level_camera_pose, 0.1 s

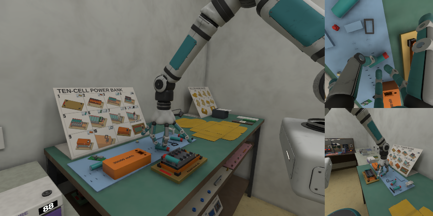R 10 262 663, 0 100 0, -33 0 -94, 27, tips 0 -21 147, 112 -36 130, 12 18 147, -13 18 147, -113 -37 129. Base. Camera 305, 1 16 99, 100 -3 0
R502566416500600500467500406027t500500500i500500500m500500500r500500500l500500500 B500500500

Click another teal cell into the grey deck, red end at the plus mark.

R502566416500600500466500406027t500500499
